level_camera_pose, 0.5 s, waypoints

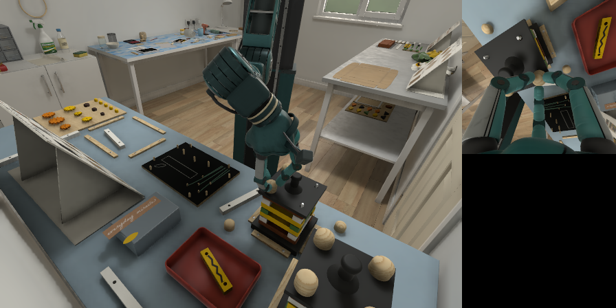R 98 340 382, 12 99 1, -99 12 8, 18, tips 0 -17 153, 14 8 153, -15 9 153. Base. Camera 501, 2 58 81, 100 -3 0
R524585346512599501401512508018t500500500i500500500m500500500 B500500500

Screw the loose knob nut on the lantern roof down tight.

R524587346512599502438506578004t500504499i499499500m506496500
